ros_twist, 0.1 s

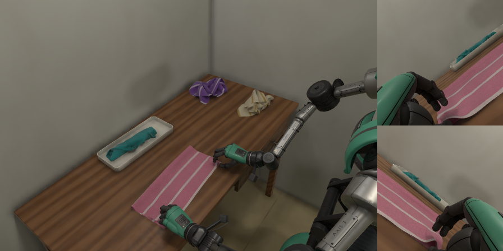R 543 37 808, 62 5 -78, 78 7 62, 23, tips 15 28 124, 24 66 125, 6 65 125, -10 40 66, -22 39 60. L 556 367 808, 61 -10 -78, -77 13 -62, 22, tips 15 -28 124, 24 -66 125, 6 -66 126, -10 -40 66, -21 -39 60. Base. Camera 129 815 1708, 46 -63 -62, -82 -56 -4

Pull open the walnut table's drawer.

right_twist: {linear: {x: -0.071, y: -0.029, z: 0.042}, angular: {x: 0.00, y: 0.19, z: 0.00}}
right_gripper: {position: 0.023}
right_thumb: {thumb_x: 0.000, thumb_y: 0.000, thumb_z: 0.000}
right_index: {index_x: 0.000, index_y: 0.000, index_z: 0.000}
right_middle: {middle_x: 0.000, middle_y: 0.000, middle_z: 0.000}
right_ring: {ring_x: 0.000, ring_y: 0.000, ring_z: 0.000}
right_little: {little_x: 0.000, little_y: 0.000, little_z: 0.000}
left_twist: {linear: {x: -0.054, y: -0.001, z: 0.035}, angular: {x: 0.04, y: 0.08, z: -0.07}}
left_gripper: {position: 0.022}
left_thumb: {thumb_x: 0.000, thumb_y: 0.000, thumb_z: 0.000}
left_index: {index_x: 0.000, index_y: 0.000, index_z: 0.000}
left_middle: {middle_x: 0.000, middle_y: 0.000, middle_z: 0.000}
left_ring: {ring_x: 0.000, ring_y: 0.000, ring_z: 0.000}
left_little: {little_x: 0.000, little_y: 0.000, little_z: 0.000}
cmd_vel: {linear: {x: 0.000, y: 0.000}, angular: {z: 0.00}}
